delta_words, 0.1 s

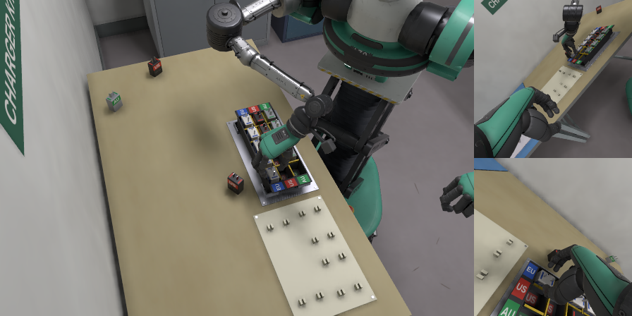R 97 872 607, -2 100 -1, -95 -2 -31, 34, tips 15 22 125, 24 71 126, 6 71 125, -10 40 62, -21 40 55. L 474 746 429, -5 100 0, 100 5 3, 13, tips 15 -33 124, 24 -61 126, 6 -61 125, -10 -41 66, -22 -39 60. Base. Camera 1751, 0 80 59, 100 0 0

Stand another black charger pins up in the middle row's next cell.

R up 31 tipaway 1 ccw 4 tipright 1 open 5t500497500i500503500m500504500r500500501l500500501 L right 0 open 1m500500500r500500499l500500500 B500500500
